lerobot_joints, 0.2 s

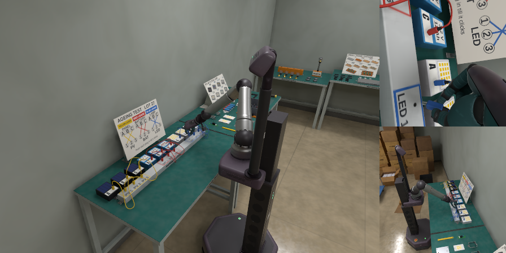R joints 64 50 45 106 1 1 -91, 566 -198 92, 30 -35 -89, 76 64 0, 1, tips 17 36 124, 16 58 126, 7 45 63, -10 43 56, -22 42 51. Torso joints 687. Base. Camera -325 1212 1040, 47 -75 -47, -85 -53 0
{"j1.pos": 63.8, "j2.pos": 49.6, "j3.pos": 44.7, "j4.pos": 106.2, "j5.pos": 0.8, "j6.pos": 1.1, "j7.pos": -91.3, "grip.pos": 1, "thumb_x.pos": 16.7, "thumb_y.pos": 36.0, "thumb_z.pos": 124.2, "index_x.pos": 15.7, "index_y.pos": 58.4, "index_z.pos": 125.8, "middle_x.pos": 6.8, "middle_y.pos": 45.3, "middle_z.pos": 62.9, "ring_x.pos": -10.2, "ring_y.pos": 42.9, "ring_z.pos": 56.3, "little_x.pos": -22.0, "little_y.pos": 41.9, "little_z.pos": 51.0, "t1.pos": 687.2, "forward.pos": 0.0, "left.pos": 0.0, "turn_left.pos": 0.0}

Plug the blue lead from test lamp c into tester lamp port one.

{"j1.pos": 63.7, "j2.pos": 49.7, "j3.pos": 44.6, "j4.pos": 106.2, "j5.pos": 0.8, "j6.pos": 1.0, "j7.pos": -91.4, "grip.pos": 0, "thumb_x.pos": 16.9, "thumb_y.pos": 43.7, "thumb_z.pos": 122.1, "index_x.pos": 16.7, "index_y.pos": 50.2, "index_z.pos": 123.7, "middle_x.pos": 6.8, "middle_y.pos": 45.3, "middle_z.pos": 63.9, "ring_x.pos": -10.7, "ring_y.pos": 42.4, "ring_z.pos": 56.7, "little_x.pos": -21.0, "little_y.pos": 41.9, "little_z.pos": 52.0, "t1.pos": 687.2, "forward.pos": 0.0, "left.pos": 0.0, "turn_left.pos": 0.0}
